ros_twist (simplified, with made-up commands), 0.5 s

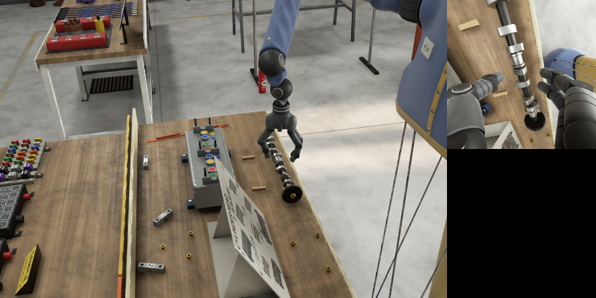R 457 -403 96, 0 0 -100, -94 35 0, 69, tips 0 -46 177, 15 45 178, -15 45 178. Base. Camera 873 1090 1081, -12 -84 -52, -98 17 -5

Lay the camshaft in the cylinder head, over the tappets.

twist: {linear: {x: 0.002, y: 0.004, z: -0.072}, angular: {x: 0.00, y: 0.00, z: 0.00}}
gripper: {position: 0.057}
thumb: {thumb_x: 0.000, thumb_y: 0.015, thumb_z: 0.000}
index: {index_x: 0.000, index_y: -0.014, index_z: 0.000}
middle: {middle_x: 0.000, middle_y: -0.014, middle_z: 0.000}
cmd_vel: {linear: {x: 0.000, y: 0.000}, angular: {z: 0.000}}
